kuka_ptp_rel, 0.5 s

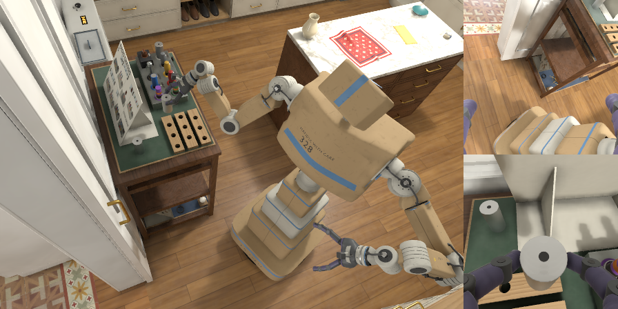R joints 30 19 60 115 29 -109 28, 321 -677 1098, 63 -36 -68, -49 -87 0, 37, tips 0 -25 145, 0 29 146. L joints 55 68 -28 128 -73 18 -150, 354 221 1148, 26 -69 -67, -61 -66 44, 126, tips 0 75 146, 0 -74 147. Torso joints 589. Base. Camera 843 177 2224, -41 -33 -85, -73 68 8

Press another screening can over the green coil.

R: PTP_REL {A1 -5.44, A2 7.64, A3 8.56, A4 -4.86, A5 1.86, A6 5.97, A7 4.78}
R: GRIP(22.6)
L: PTP_REL {A1 0.03, A2 -0.06, A3 -0.05, A4 -0.09, A5 -0.04, A6 -0.02, A7 -0.05}
